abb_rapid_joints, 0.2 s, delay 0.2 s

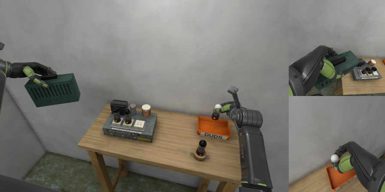R joints 37 45 -9 81 -134 55 -118, 653 -419 962, 54 54 -65, 71 -71 -1, 22, tips 15 28 124, 22 65 125, 5 65 125, -10 43 56, -22 41 51. L joints 44 59 -3 107 80 -82 55, 499 307 1125, 18 -68 -71, -97 -24 -1, 60, tips 15 -9 125, 21 -85 125, 4 -83 125, -13 -81 122, -28 -85 110. Torso joints 385. Base. Camera 31 -229 1443, 79 21 -58, 24 -97 -3
T_ROB_R: MoveAbsJ [36.9,44.8,-9.1,80.5,-133.8,55.0,-117.5], vmax, fine, tool0;
T_ROB_R: g_MoveTo 22.1;
T_ROB_R: Set_thumb [14.6,28.3,123.9];
T_ROB_R: Set_index [22.5,65.4,125.4];
T_ROB_R: Set_middle [4.9,65.4,124.8];
T_ROB_R: Set_ring [-10.0,43.0,55.8];
T_ROB_R: Set_little [-21.8,41.3,50.7];
T_ROB_L: MoveAbsJ [44.1,59.3,-3.3,107.4,79.9,-81.7,55.5], vmax, fine, tool0;
T_ROB_L: g_MoveTo 60.1;
T_ROB_L: Set_thumb [14.6,-9.2,124.6];
T_ROB_L: Set_index [20.5,-85.2,125.2];
T_ROB_L: Set_middle [3.5,-83.4,125.5];
T_ROB_L: Set_ring [-13.0,-81.1,121.6];
T_ROB_L: Set_little [-28.0,-85.3,110.4];
Set_torso [385.4];
Set_base [0.0,0.0,0.0];

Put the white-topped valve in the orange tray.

T_ROB_R: MoveAbsJ [35.6,44.4,-9.4,79.3,-134.1,52.5,-118.1], vmax, fine, tool0;
T_ROB_R: g_MoveTo 7.6;
T_ROB_R: Set_thumb [18.6,64.3,107.9];
T_ROB_R: Set_index [20.6,45.6,118.1];
T_ROB_R: Set_middle [5.1,48.3,116.9];
T_ROB_R: Set_ring [-10.3,42.4,56.0];
T_ROB_R: Set_little [-21.3,40.9,50.9];
T_ROB_L: MoveAbsJ [44.2,59.3,-3.3,107.4,80.0,-81.8,55.5], vmax, fine, tool0;
T_ROB_L: g_MoveTo 45.4;
T_ROB_L: Set_thumb [21.3,-74.6,94.0];
T_ROB_L: Set_index [20.2,-47.0,115.3];
T_ROB_L: Set_middle [4.3,-63.1,120.4];
T_ROB_L: Set_ring [-12.1,-72.8,120.8];
T_ROB_L: Set_little [-28.4,-86.4,109.8];
